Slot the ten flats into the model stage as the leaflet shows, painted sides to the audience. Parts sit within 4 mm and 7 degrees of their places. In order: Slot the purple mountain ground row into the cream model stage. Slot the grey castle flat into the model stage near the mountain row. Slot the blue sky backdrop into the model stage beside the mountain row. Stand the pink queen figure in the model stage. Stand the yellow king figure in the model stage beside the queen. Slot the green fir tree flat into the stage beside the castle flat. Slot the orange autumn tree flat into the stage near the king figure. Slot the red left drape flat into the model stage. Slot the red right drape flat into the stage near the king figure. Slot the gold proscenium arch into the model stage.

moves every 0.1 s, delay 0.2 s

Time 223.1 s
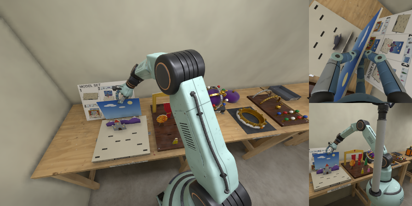C545 R440623376439579492485498599000t500489645i504504645m494504644e515536312

hold
R499502500
R499504500500499501500
R499504500
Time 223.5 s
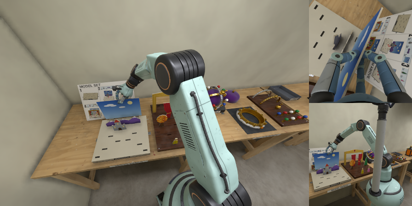C545 R439624376439579493485498599000t500489645i504504645m494504644e515536312

R499502500499499501500
R499501500
hold
hold
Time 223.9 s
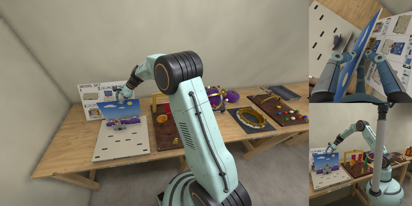C545 R439625376438578491484499599000t500489645i504504645m494504644e514537313

hold
hold
R502502500
R503503500
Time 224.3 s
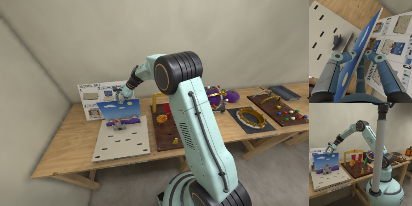C545 R439625376438578491484499599000t500489645i504504645m494504644e514537313

R502503500
R500504500
R500507500
R500509500
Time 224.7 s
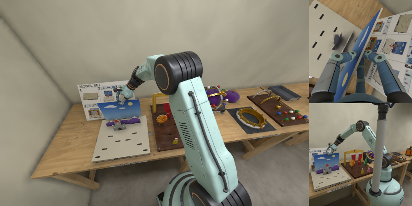C545 R439627376438578491484499599000t500489645i504504645m494504644e514537313

R500510501500500499500
R499510500
R499508501
R499505502
